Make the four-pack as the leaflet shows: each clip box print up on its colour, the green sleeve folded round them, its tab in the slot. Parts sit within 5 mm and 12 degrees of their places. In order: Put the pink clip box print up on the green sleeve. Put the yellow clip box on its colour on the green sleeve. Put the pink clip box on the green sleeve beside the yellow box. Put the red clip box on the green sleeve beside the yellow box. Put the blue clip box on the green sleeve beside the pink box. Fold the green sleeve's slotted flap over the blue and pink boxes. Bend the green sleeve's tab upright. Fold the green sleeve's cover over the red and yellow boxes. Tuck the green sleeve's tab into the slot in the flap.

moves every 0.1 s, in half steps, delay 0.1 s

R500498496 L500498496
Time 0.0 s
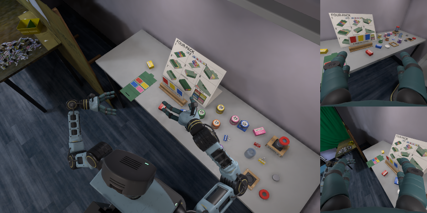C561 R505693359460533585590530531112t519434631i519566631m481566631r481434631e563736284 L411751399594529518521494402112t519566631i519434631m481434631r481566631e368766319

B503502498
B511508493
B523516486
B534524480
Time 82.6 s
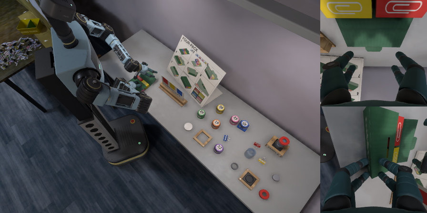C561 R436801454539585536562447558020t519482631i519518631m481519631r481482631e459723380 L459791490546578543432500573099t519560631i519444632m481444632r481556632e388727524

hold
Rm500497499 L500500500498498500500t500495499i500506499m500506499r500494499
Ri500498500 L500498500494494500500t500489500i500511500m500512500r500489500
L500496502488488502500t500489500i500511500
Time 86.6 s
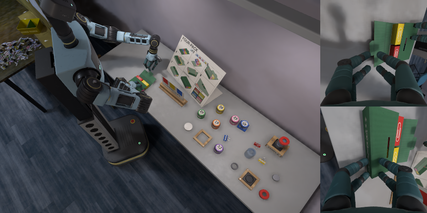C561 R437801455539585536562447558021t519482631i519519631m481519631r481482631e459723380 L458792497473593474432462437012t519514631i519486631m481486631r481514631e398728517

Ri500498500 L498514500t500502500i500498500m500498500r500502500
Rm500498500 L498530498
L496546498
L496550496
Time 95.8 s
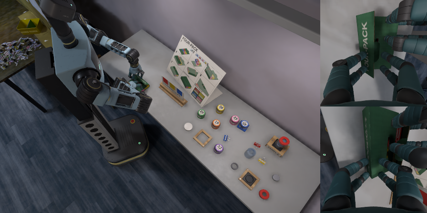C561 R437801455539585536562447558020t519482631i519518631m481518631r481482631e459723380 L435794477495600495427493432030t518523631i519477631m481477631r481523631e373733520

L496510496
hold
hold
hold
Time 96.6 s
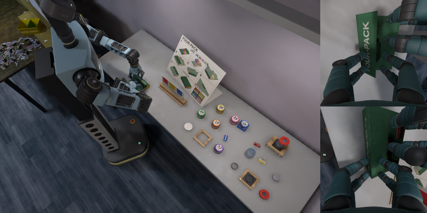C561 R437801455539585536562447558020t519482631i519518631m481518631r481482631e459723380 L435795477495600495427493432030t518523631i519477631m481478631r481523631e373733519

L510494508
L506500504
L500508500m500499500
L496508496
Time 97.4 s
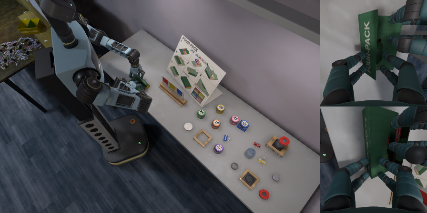C561 R437801455539585536562447558020t519482631i519518631m481518631r481482631e459723380 L435795477495600495427493432031t518524631i519476631m481477631r481523631e373733519

L500502500
Ri500499500 L504498504
L508496506t500499501
L504502504
Rm500498500 L500506498t500499500m500500499
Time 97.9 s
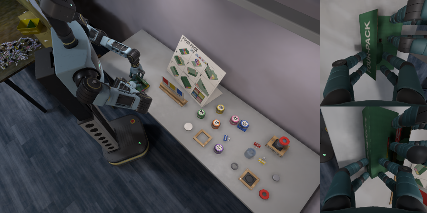C561 R437801455539585536562447558020t519482631i519518631m481518631r481482631e459723380 L436795478495600495427493432030t518523631i519477631m481477631r481523631e373733520

hold
L496504496
Lt500501500
hold
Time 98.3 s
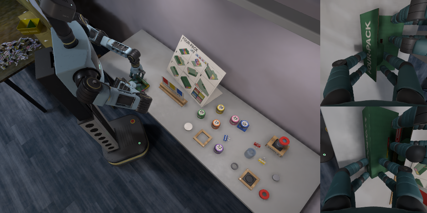C561 R437801455539585536562447558020t519482631i519518631m481518631r481482631e459723380 L436796478495600495427493432029t518522631i519477631m481476631r481523631e374733519

Lm500501500
hold
Lm500501501
hold
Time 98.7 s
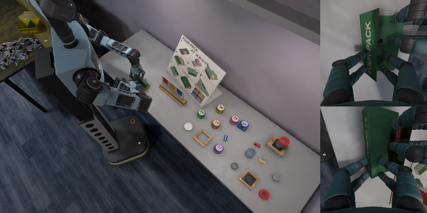C561 R437801455539585536562447558020t519482631i519518631m481518631r481482631e459723380 L436796478495600495427493432030t518523631i519477631m481476630r481523631e373733519

L502500500
L506498504
Lm500501500
L502502502
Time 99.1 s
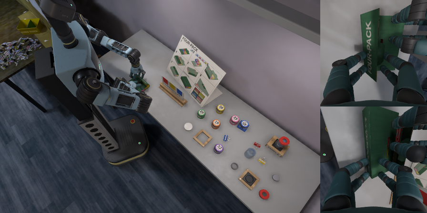C561 R437801455539585536562447558020t519482631i519518631m481518631r481482631e459723380 L437796478495600495427493432030t518523631i519477631m481477631r481523631e374733519

L498504498
hold
hold
Rm500497499
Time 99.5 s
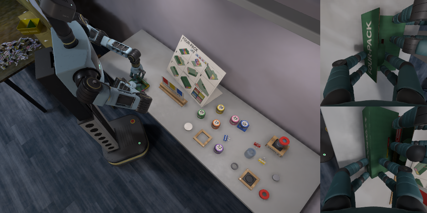C561 R437801455539585536562447558020t519482631i519518631m481518631r481482631e459723380 L437796478495600495427493432030t518523631i519477631m481477631r481523631e374733519

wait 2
L502500502i500499501
L506498504
L504500504
L498502500
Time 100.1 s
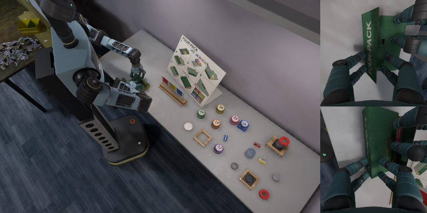C561 R437801455539585536562447558020t519482631i519518631m481518631r481482631e459723380 L437796479495600495427493432031t518523631i519476632m481477631r481523631e374733519

L496504496i500501500m500499500
Li500501499
hold
hold
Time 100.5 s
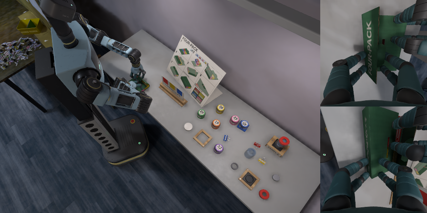C561 R437801455539585536562447558020t519482631i519518631m481518631r481482631e459723380 L437796479495600495427493432031t518523631i519476632m481477631r481523631e374733519

hold
Lm500501500
L500498500
L508482508
L515464515i500501500
L523450523
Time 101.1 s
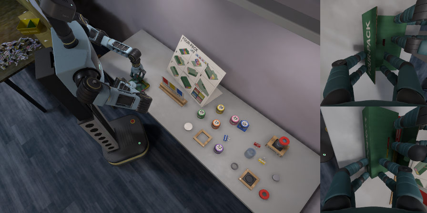C561 R437801455539585536562447558020t519482631i519518631m481518631r481482631e459723380 L438795479495600495427493432031t518523631i519476631m481477631r481523631e374733520

Rm500498500 L525444523
L525448525
L521456521
L516470513
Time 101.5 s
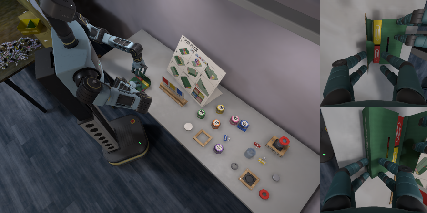C561 R437801455539585536562447558020t519482631i519518631m481518631r481482631e459723380 L442787483495600495427493432030t518523631i519477631m481477631r481523631e376731522

L508484506
hold
hold
hold
L502498502496500506500t500495500i500505500m500505500r500494500
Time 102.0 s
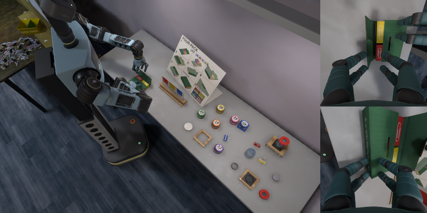C561 R437801455539585536562447558020t519482631i519518631m481518631r481482631e459723380 L443784485495600495427493432030t518523631i519477631m481477631r481523631e378731522

L506498504492500510500
L510498508487500514500t500495500i500505500m500505500
L510500508485500515500t500497499i500503499m500504499r500496499
Rm500497499 L508502506485500515500t500493497i500511496m500511496r500489496
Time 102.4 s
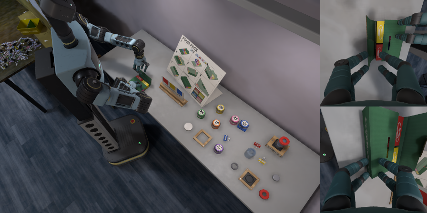C561 R437801455539585536562447558020t519482631i519518631m481518631r481482631e459723380 L444784485491599491428488432021t518519631i519481631m481481631r481518631e380730522

L508504504487500514500t500499500i500501500m500501500r500499500
L504510502492500510500t500501501i500498501m500498501
L500518500t500504502r500506502
L498522498m500496501
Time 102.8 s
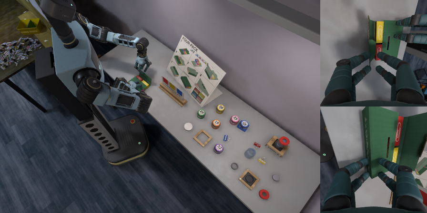C561 R437801455539585536562447558020t519482631i519518631m481518631r481482631e459723380 L445785486483597484429477433014t518516630i519485630m481485630r481514630e383730521

L498524498
L496522498i500499500
L494520496r500501500
L490510492
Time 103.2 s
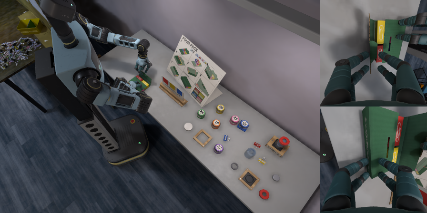C561 R437801455539585536562447558020t519482631i519518631m481518631r481482631e459723380 L445788486482597484429476434020t518518631i519482631m481482631r481518631e383731521

L487502485
L481496481
L479496479
L477496479e488498506
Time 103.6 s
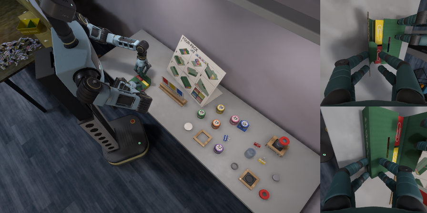C561 R437801455539585536562447558020t519482631i519518631m481518631r481482631e459723380 L443790485482597484429476434020t518518631i519482631m481482631r481518631e381732520

L475498477
L477500477
L477504479
L481508481500500498500
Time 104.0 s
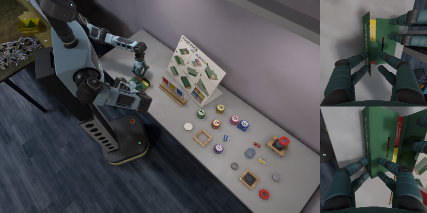C561 R437801455539585536562447558020t519482631i519518631m481518631r481482631e459723380 L439789481482597484429476433020t518518631i519482631m481482631r481518631e379732521

L483512485502500496500
L486516487506500494500
L490518492508500490500
L492518492510500488500
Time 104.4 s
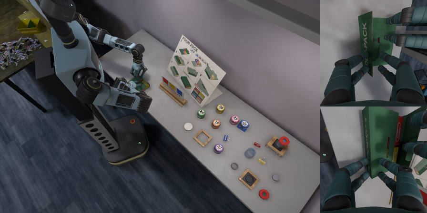C561 R437801455539585536562447558020t519482631i519518631m481518631r481482631e459723380 L437791479484598485429478433020t518519631i519482631m481482631r481518631e377732520

Ri500499500 L494516494513500486500
hold
L496506496
hold
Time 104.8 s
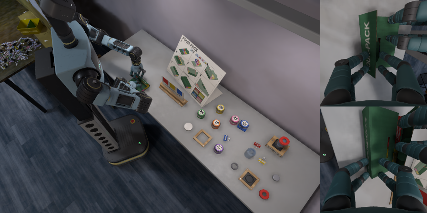C561 R437801455539585536562447558020t519482631i519518631m481518631r481482631e459723380 L436793478490599491428487432021t518519632i519482631m481482631r481518631e375732520

L498502498i500499501
Lt500499499
hold
hold
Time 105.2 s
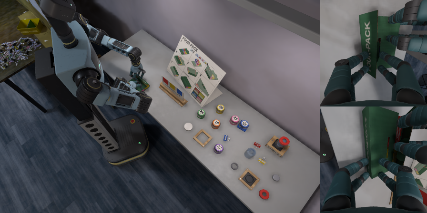C561 R437801455539585536562447558020t519482631i519518631m481518631r481482631e459723380 L436794478491599492428488432021t518519631i519482631m481482631r481518631e375733520

Rm500498500
L500500500498500502500
L502498500490500512500t501499500
Rm500497500 L504496502479500523500
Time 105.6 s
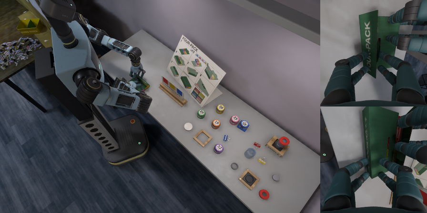C561 R437801455539585536562447558020t519482631i519518631m481518631r481482631e459723380 L436794478490599491428487432021t518518631i519481632m481482631r481518631e375733520

L504494504471500533500
L506494504467500535500i500500499
L506494504469500531500t499500500
L504498502475500523500i500501499
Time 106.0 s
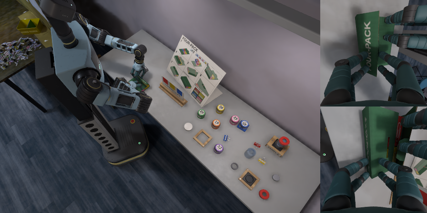C561 R437801455539585536562447558020t519482631i519518631m481518631r481482631e459723381 L436793478474594476432465436021t519518631i519481631m481481631r481518631e379733519

L500500500492500508500i500501500
L498506498508500492500
L494508496521500479500
L492510494527500471500
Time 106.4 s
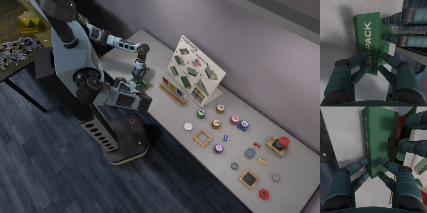C561 R437801455539585536562447558020t519482631i519518631m481518631r481482631e459723381 L437793479471592472433460438020t518518631i519482631m481482631r481518631e381733518

L492510492527500471500
Rm500497499 L494508494523498475500
L496506496515498483500i500499501
L498504498508500490500
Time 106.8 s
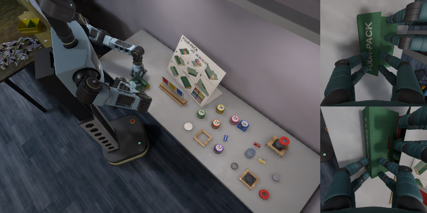C561 R437801455539585536562447558021t519482631i519518631m481518631r481482631e459723381 L436794478485598485429479433020t518519631i519482631m481481631r481519631e377733519

L500502498504500496500t501499500
L500502498i500498501
hold
Li500498500
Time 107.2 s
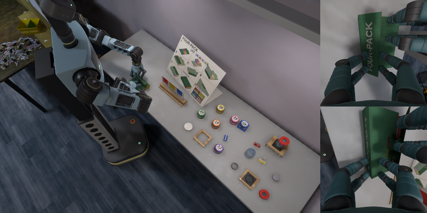C561 R437801455539585536562447558020t519482631i519518631m481518631r481482631e459723381 L436794478487598488428482433021t519519631i519482631m481481631r481519631e375733519

hold
Lt500498500
L498502500502500498500
L496506498510500490500t499498500i500501500
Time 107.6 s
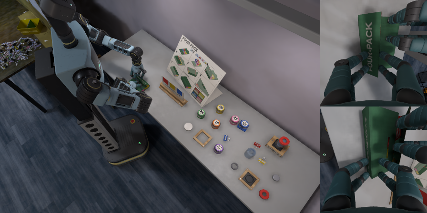C561 R437801455539585536562447558020t519482631i519518631m481518631r481482631e459723381 L436795478487598488428482433022t519519631i519481631m481481631r481519631e376733519

L492508494519500481500i500501500
L490510492525500473500
L488510490527500471500
L490508492519500479500
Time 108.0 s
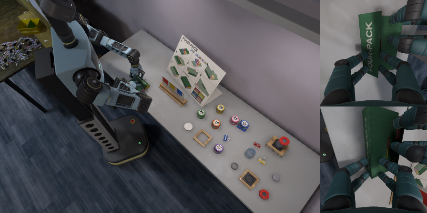C561 R437801455539585536562447558020t519482631i519518631m481518631r481482631e459723381 L436795477497600497427496432021t518518631i519481631m481482631r481519631e373733519

Li500501500
Lt500500499
Lm500501500
Li500502500
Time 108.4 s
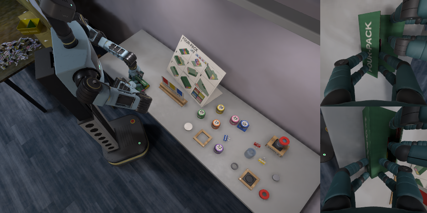C561 R437801455539585536562447558020t519482631i519518631m481518631r481482631e459723380 L435796477504600504427506432021t518518631i519480631m481481631r481519631e371733519

hold
Li500503499m500502500
hold
Lt501502500i500502499m500501500r500501500
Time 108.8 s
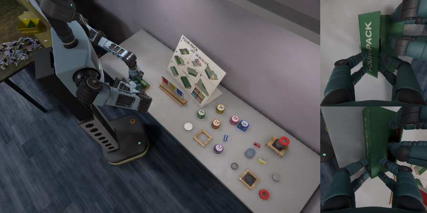C561 R437801455539585536562447558020t519482631i519518631m481518631r481482631e459723380 L435796477504600504427506432021t518518631i519480631m481481631r481519631e371733519

L498504498502500496500m500501500
L496506496506500492500m500499500
L496506496
Li500501500
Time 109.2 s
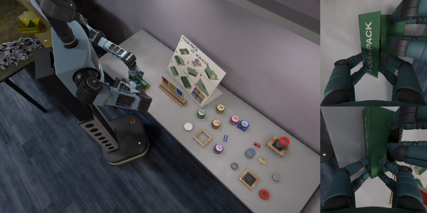C561 R437801455539585536562447558020t519482631i519518631m481518631r481482631e459723380 L435796477506600506427509432023t519520631i519481631m481481631r481520631e371733519

Rm500498499 Lt499500500
hold
Ri500500501
Rm500498500
